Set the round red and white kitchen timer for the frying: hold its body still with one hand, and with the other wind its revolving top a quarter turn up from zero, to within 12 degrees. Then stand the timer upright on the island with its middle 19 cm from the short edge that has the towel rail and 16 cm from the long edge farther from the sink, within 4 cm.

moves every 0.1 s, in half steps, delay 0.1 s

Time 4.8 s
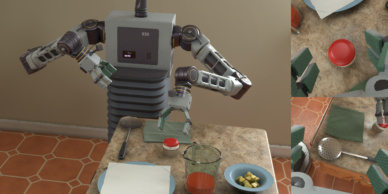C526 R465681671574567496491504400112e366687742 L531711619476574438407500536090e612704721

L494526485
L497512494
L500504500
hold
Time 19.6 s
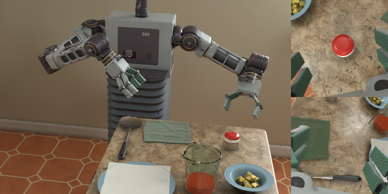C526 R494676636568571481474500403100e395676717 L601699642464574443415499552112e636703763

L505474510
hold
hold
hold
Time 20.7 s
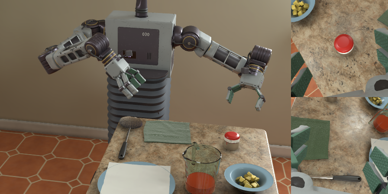C526 R494676636568571482474500403100e395676717 L602694644464574444415499553112e637701763

L498496504
hold
hold
hold
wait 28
done
